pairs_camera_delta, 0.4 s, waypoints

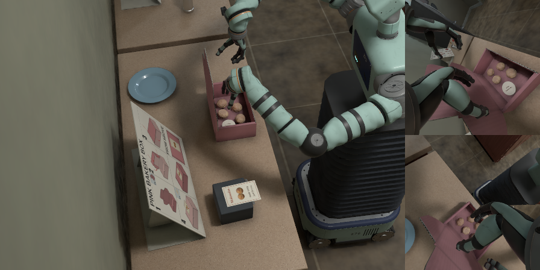R 86 -284 1794, -60 57 56, 77 22 60, 60, tips 12 3 105, 18 75 105, 3 75 105. L 88 -126 1724, -21 66 72, 12 75 -66, 61, tips 12 -3 104, 18 -76 106, 3 -76 105. Base. Camera 1496, -6 -61 -79

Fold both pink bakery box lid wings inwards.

R: position x=-22 y=-6 z=+18 rotation rx=-12.6 ry=+18.5 rz=+13.6 thumb thumb_x=+0 thumb_y=+0 thumb_z=+0 index index_x=+0 index_y=+0 index_z=+0 middle middle_x=+0 middle_y=+0 middle_z=+0 | L: position x=-12 y=+1 z=-23 rotation rx=-1.0 ry=+3.9 rz=+11.4 grip=-1 thumb thumb_x=+0 thumb_y=+0 thumb_z=+0 index index_x=+0 index_y=+0 index_z=+0 middle middle_x=+0 middle_y=+0 middle_z=+0 | base forward=+0 left=+0 turn_left=+0.0
